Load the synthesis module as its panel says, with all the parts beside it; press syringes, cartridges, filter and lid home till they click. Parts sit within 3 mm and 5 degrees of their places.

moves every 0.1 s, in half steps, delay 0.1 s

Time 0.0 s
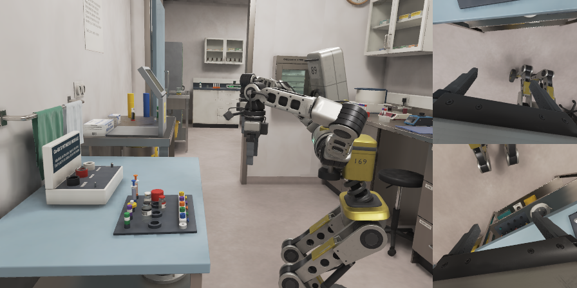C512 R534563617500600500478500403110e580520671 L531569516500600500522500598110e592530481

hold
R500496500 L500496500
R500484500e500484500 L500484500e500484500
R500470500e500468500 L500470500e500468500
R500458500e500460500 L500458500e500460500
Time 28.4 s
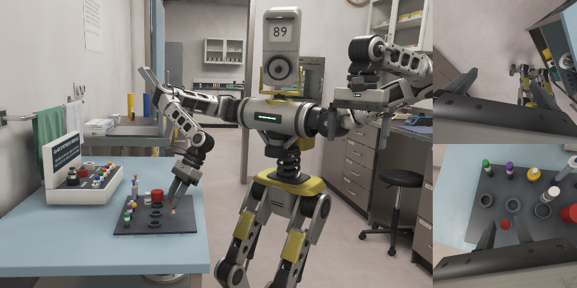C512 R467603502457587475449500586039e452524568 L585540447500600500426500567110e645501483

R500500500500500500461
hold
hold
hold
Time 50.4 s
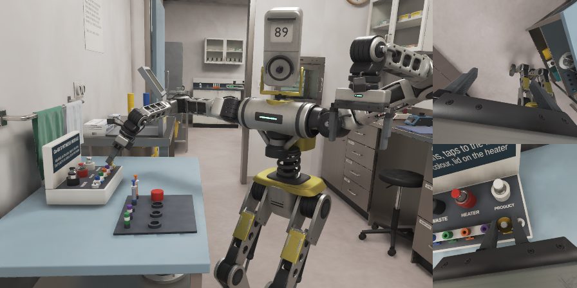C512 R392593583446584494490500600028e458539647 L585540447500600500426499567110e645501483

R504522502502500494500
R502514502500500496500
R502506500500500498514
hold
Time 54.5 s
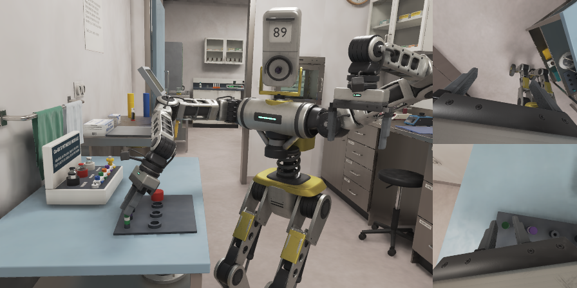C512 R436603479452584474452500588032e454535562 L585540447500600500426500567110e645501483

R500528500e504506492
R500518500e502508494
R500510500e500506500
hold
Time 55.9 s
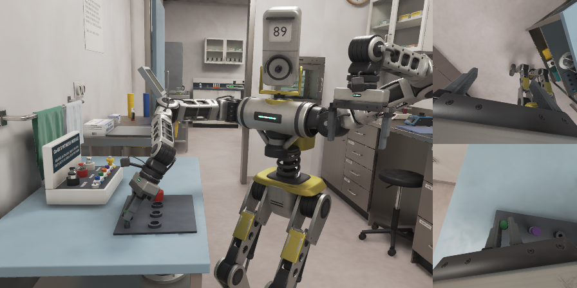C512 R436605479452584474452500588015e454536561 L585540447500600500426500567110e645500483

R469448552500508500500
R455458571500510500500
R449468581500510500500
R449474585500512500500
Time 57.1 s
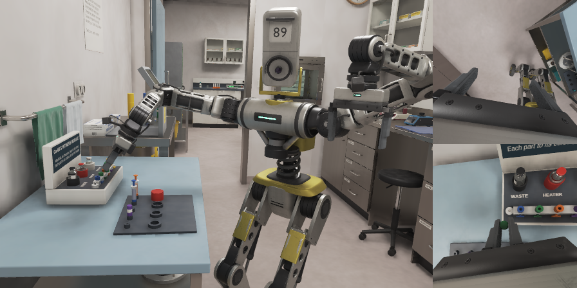C512 R405583530447584485474500597015e444525606 L585540447500600500426500567110e645501483

R453480577502512500500
R462496564500510500500
R471514548500506500500
R482528527e503502514
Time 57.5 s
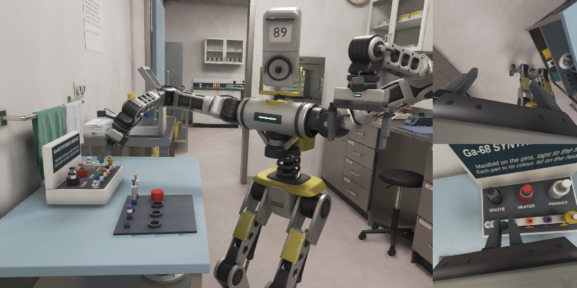C512 R396581545446584490482500598015e445527619 L585540447500600500426500567110e645501483

R494530508e500502502
R500518498
hold
hold
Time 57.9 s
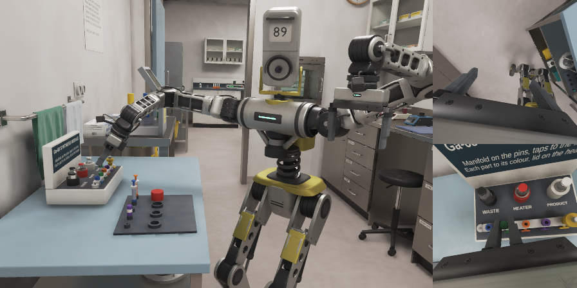C512 R394586547446584491482500598015e445528621 L585540447500600500426500567110e645501483

hold
R502508500
R502516500
R500520500
R500522500
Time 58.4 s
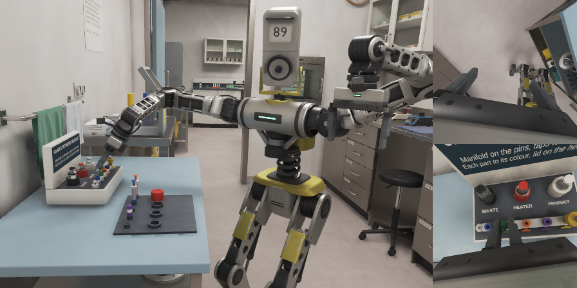C512 R395588547446584490482500598015e445529621 L585540447500600500426500567110e645501483

R502526502500500498500
R504536502500500494500
R504548504503500490500
R506558504505500488500
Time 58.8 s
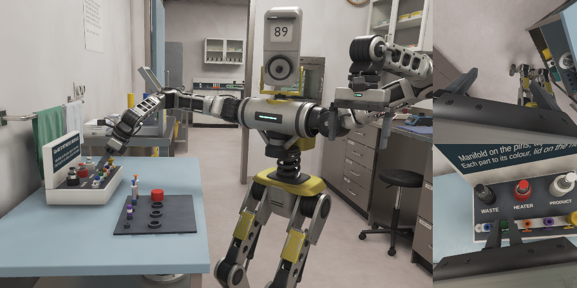C512 R395589547445583490482501598015e445530620 L585539447500600500426500567110e645501483

R506560504
hold
R506544504503500490500
hold
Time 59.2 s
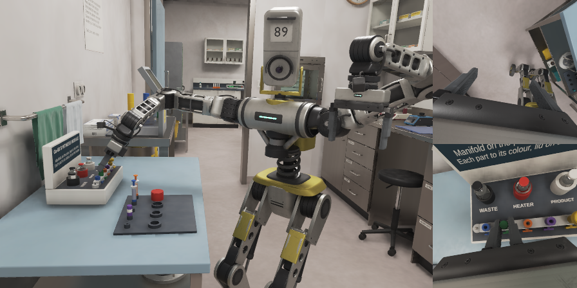C512 R395591547446584490483500598015e445530620 L585540447500600500426500567110e645501483

R506542504
R504532502502500492500
R504522502502500494500
R502512500502500496500
R500506500500500498515
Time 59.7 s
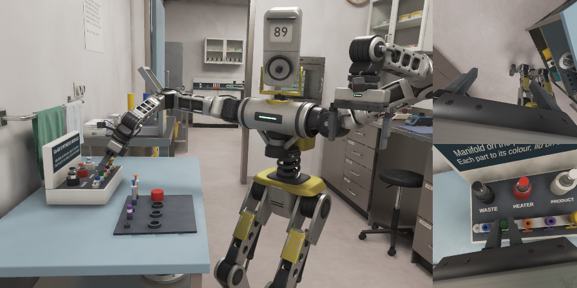C512 R395591547446584490483500599015e445531620 L585540447500600500426500567110e645501483

hold
R500504500
hold
R504496500
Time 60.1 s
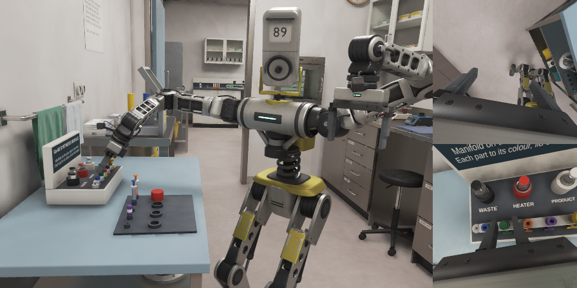C512 R395592547446584490483500599030e445531620 L585539447500600500426500567110e645501483

R516484501
R532468504
R550450503500498500500
R564446494e507476512
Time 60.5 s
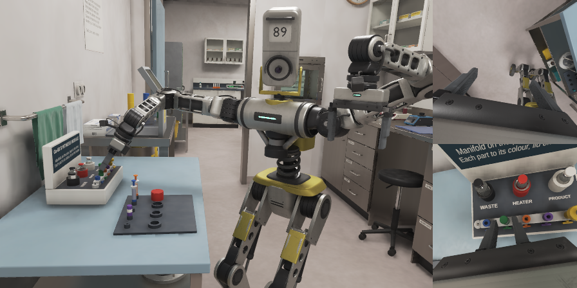C512 R398588548446584490483500598030e446530622 L585539447500600500426500567110e645501483

R563470462502494500500
R555498429502490500500
R548516413500488498500
R544520409500488500503
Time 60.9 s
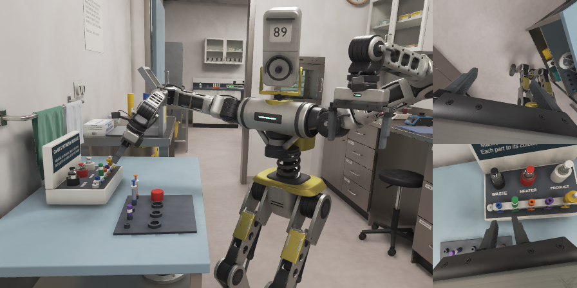C512 R412581540447584488478500598030e445525618 L585540447500600500426500567110e645501483

R544520409500488500500
R544520409500486500500e499494416
R544520409498486500500e505494414
R544522411498488500500
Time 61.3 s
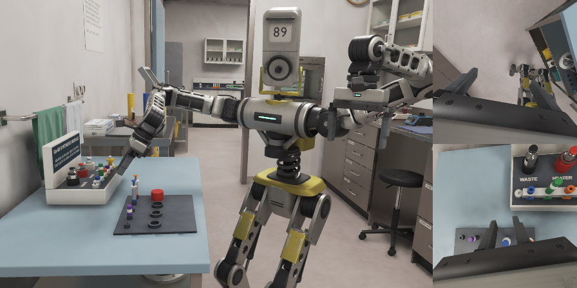C512 R421586520448584484469499595033e444524599 L585539447500600500426500567110e645501483

R541520414500488500500
R539520418500488500500
R532526434498490500500
R523534451498494500500
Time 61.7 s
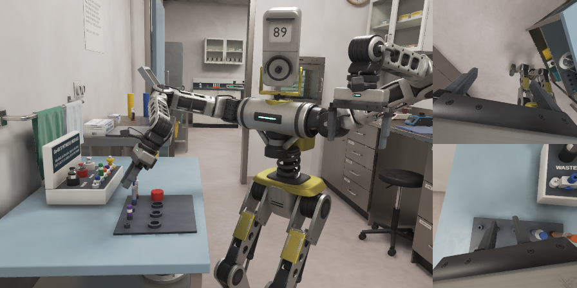C512 R431590500450584479460499592033e447526581 L585539447500600500426500567110e645501483

R512536473500496500500
R505532490
R500518500
hold
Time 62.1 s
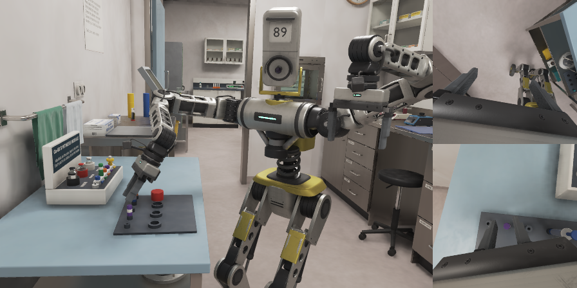C512 R434598494451584477457500590033e448530574 L585540447500600500426500567110e645501483

R500500500
hold
R500502500
R502516500
R502530500
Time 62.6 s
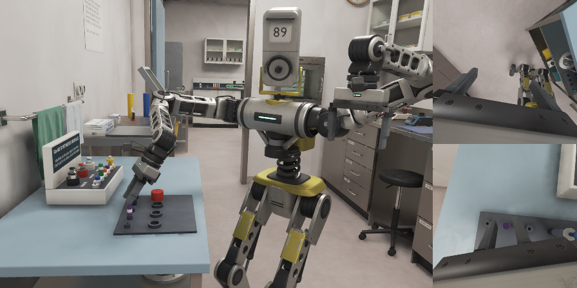C512 R434599494451584477457500590033e448531574 L585540447500600500426500567110e645501483

R502536500
R502536500
R500528500
R500520500e502504494
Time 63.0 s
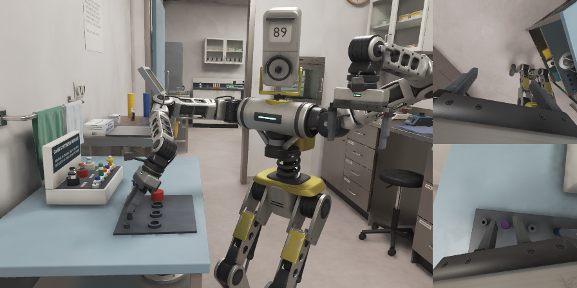C512 R435607494451584477457500590033e449534573 L585540447500600500426500567110e645501483

R500510500
hold
hold
R500500500500500500467
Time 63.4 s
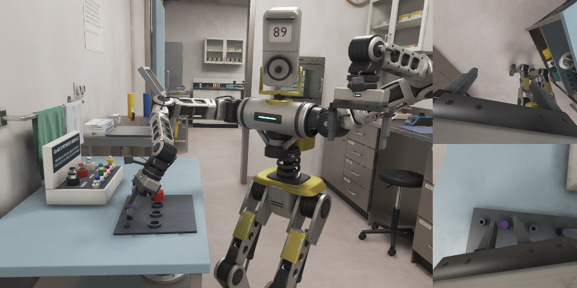C512 R435608494451584477457500590033e449535572 L585540447500600500426500567110e645501483

hold
hold
hold
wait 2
R500478500
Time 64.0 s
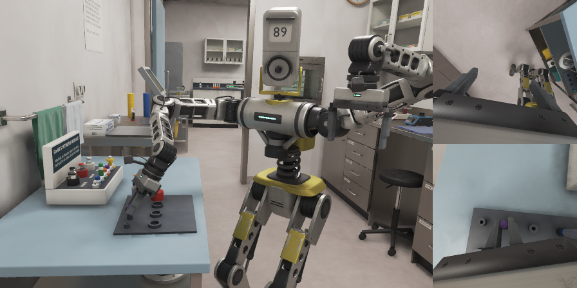C512 R435608494451584477457500590015e449535572 L585540447500600500426500567110e645501483

R496456506
R484446527500504500500
R473448552500506500500
R461458572500508500500
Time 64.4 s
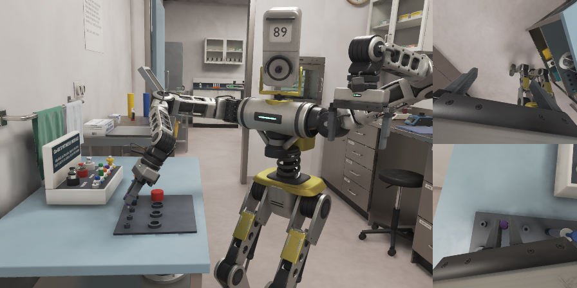C512 R432599498450584478459500591015e448531576 L585540447500600500426500567110e645501483

R457472581500510500500e483482579
R455478585500510500500e489482577
R453478585500510500500e493488580
R454478587502512500500
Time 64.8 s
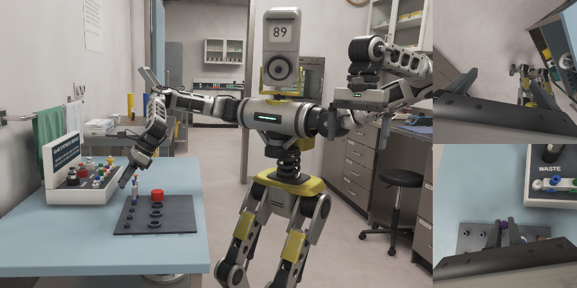C512 R423592516449584480465500594015e444526593 L585540447500600500426500567110e645501483

R455478585502512500500
R455478585500510500500
R453478585500510500500
R453478585500510500500
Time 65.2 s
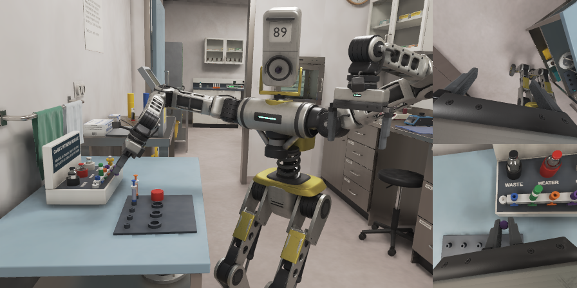C512 R412587535447584485473500596015e444527611 L585540447500600500426500567110e645501483

R455478585500510500500
R455478585502510500500
R455478583502510500500e522506562
R457480581500510500500
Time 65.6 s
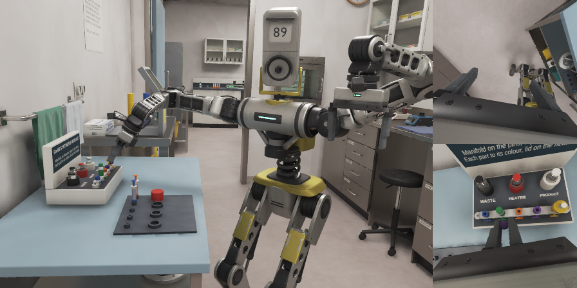C512 R402583554447584489480500598015e448530628 L585540447500600500426500567110e645501483

R461482574500510500500
R466500562500508500500
R475520547500506500500
R486530525
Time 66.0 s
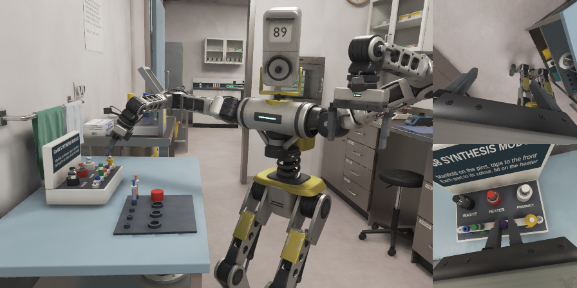C512 R394581569446584492487500599015e452533638 L585540447500600500426500567110e645501483

R496528508
R500516500
hold
hold
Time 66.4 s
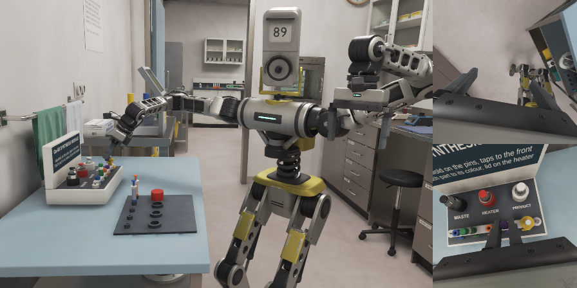C512 R393586571446584493487500599015e453534640 L585540447500600500426500567110e645501483

R500508500
R500516500
R500520500
R500522500
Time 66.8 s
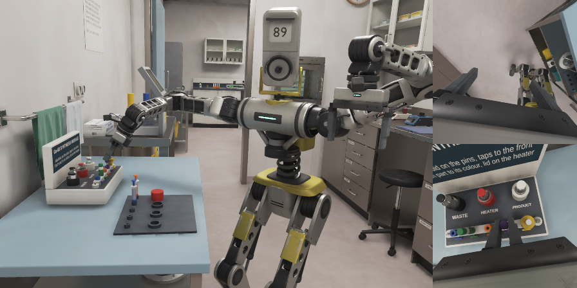C512 R393588571446584493488500599015e453535640 L585540447500600500426500567110e645501483

R502526500500500498500
R504536502502500494500
R504544504502500492500
R506552504503500490500
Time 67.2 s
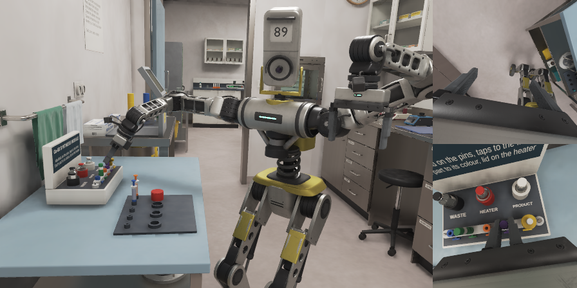C512 R393590571446584493487500599015e453535640 L585540447500600500426500567110e645501483

R506546504
R506546504503500490500
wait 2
R504534504502500492500
R502522502502500494500
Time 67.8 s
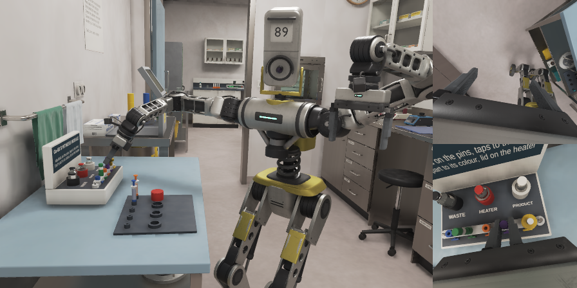C512 R393591571446584493488501599015e452535639 L585540447500600500426499567110e645501483

R502514502502500496500
R500508500502500498515
R500506500
hold
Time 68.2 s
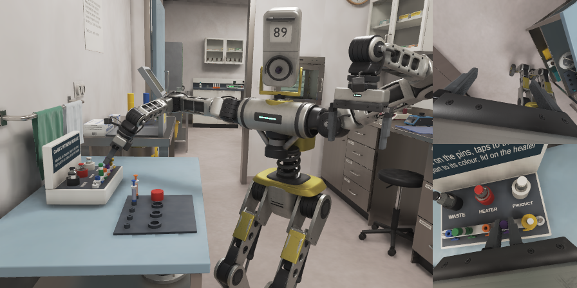C512 R393591571446584493488500599020e453536640 L585540447500600500426500567110e645501483

hold
R504496500
R516482501
R534464502
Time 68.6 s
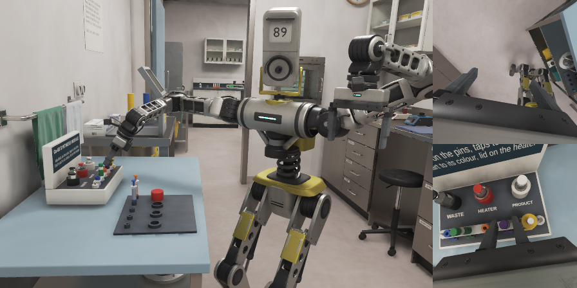C512 R393592571446584494488500599030e452535639 L585539447500600500426500567110e645501483

R554450499500498500500
R567444488500496500500
R565462456500492502500
R557486423500488502500e477470458
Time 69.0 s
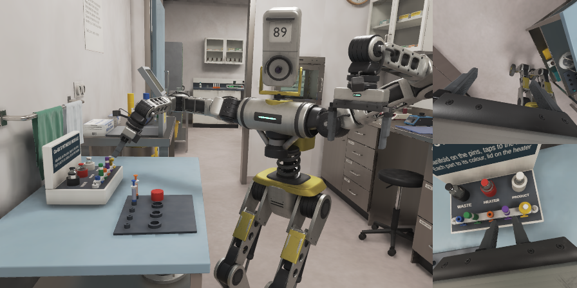C512 R404581570446584493486500599030e455536643 L585539447500600500426500567110e645501483

R550500407500486502500e468462436
R546502403500484502505e468464428
R548506403500482502500e473468424
R548504403498484502500
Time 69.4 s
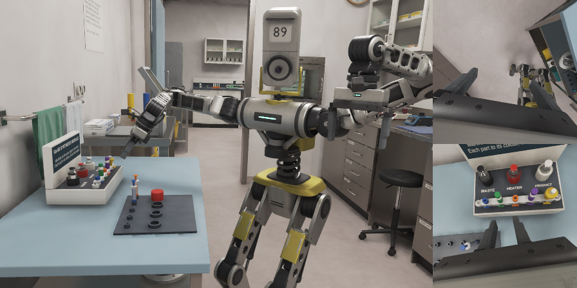C512 R416580551445583487476499597035e449529630 L585539447500600500426500567110e645501483

R546502405498484504500
R544506411498484502500
R537514426498486502500
R528524444498490502500
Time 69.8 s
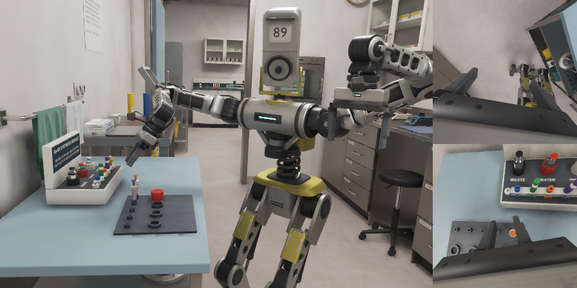C512 R426581530446581479464500593035e445524612 L585539447500600500426500567110e645501483

R516530467
R507532486500498500500e497506484
R500520498e498502496
Re500498500
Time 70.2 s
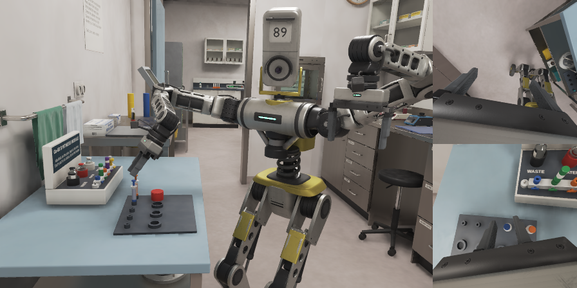C512 R430587522446581476460500591035e444525603 L585539447500600500426500567110e645501483

hold
hold
R502520500
R504540500
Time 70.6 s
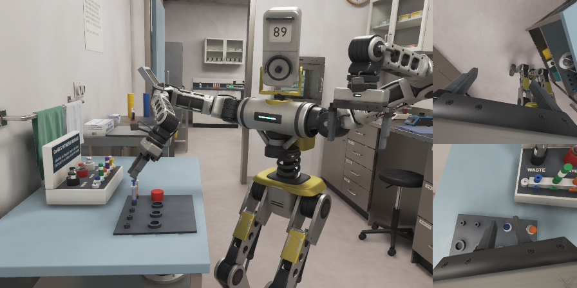C512 R430587522446581476460500591035e444525603 L585540447500600500426500567110e645501483

R502554500
R500560500
R500560500
R500552500
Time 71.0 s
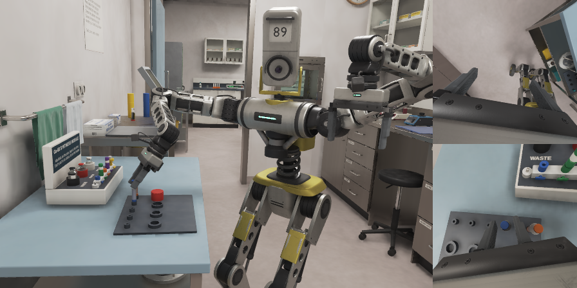C512 R431598522446581476460500591035e443530601 L585540447500600500426500567110e645501483

R500538500e499512492
R502526500e501504490
R502514500e500504494
hold
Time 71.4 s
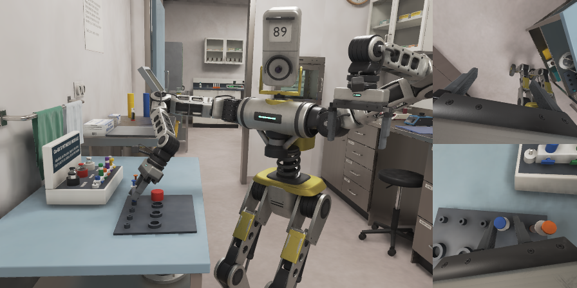C512 R431608522446581476460500591035e443533598 L585540447500600500426500567110e645501483

hold
R500500502500500500465
hold
hold
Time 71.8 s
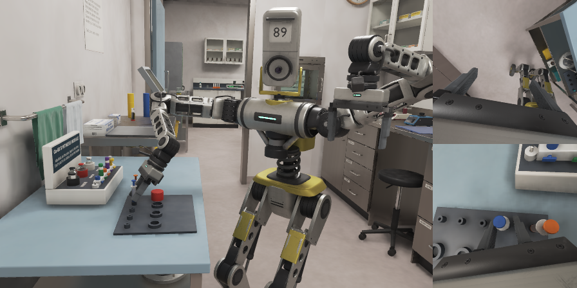C512 R431608522446581476460500591033e443534599 L585540447500600500426500567110e645501483

hold
hold
hold
R498478500
R496456500
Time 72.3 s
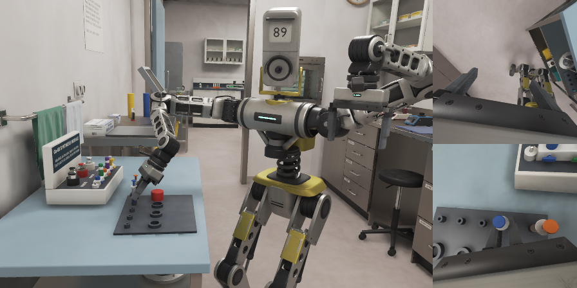C512 R431608523446581477460500591014e443534599 L585540447500600500426500567110e645501483

R480442507500504500500
R459438515500508500500
R438442522500510500500
R428450528500512500500e504482532
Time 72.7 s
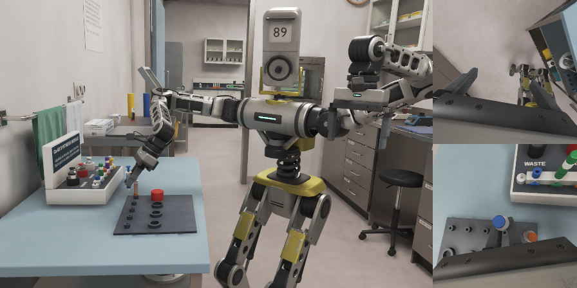C512 R425595525445581478463500593014e443529604 L585540447500600500426500567110e645501483

R422456529500514500500e504482526
R422456529500514500500
R424458529500514500500
R430462526500514502500
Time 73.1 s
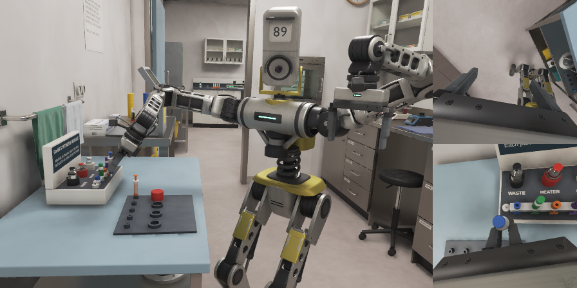C512 R407585531444581484473500596014e444526610 L585540447500600500426500567110e645501483

R440484522500510502500
R455508517500508500500
R475522510
R494524502
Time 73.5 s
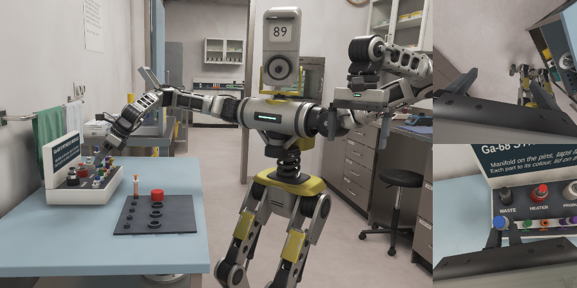C512 R396583535443581488480500598014e444526611 L585540447500600500426500567110e645501483

R500516500
R500506500
hold
hold
R502508500
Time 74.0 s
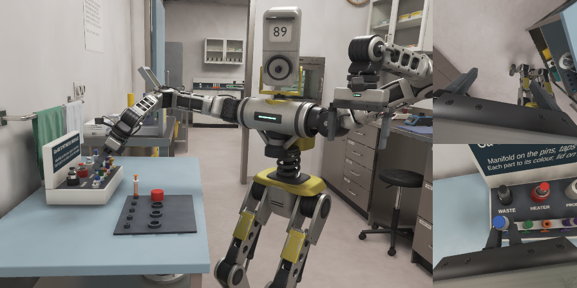C512 R395586536442581488480500598014e444528611 L585540447500600500426500567110e645501483

R502516500
R500520500
R500522500
R502526502500500498500e499502492
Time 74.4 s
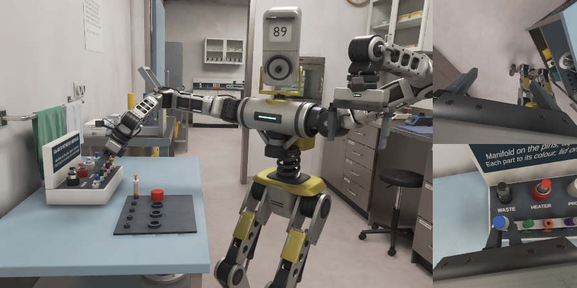C512 R395588536442581488480500598014e444529611 L585540447500600500426500567110e645501483

R504528502500500496500
R506536504502500492500
R506546504503500490500
R506546504
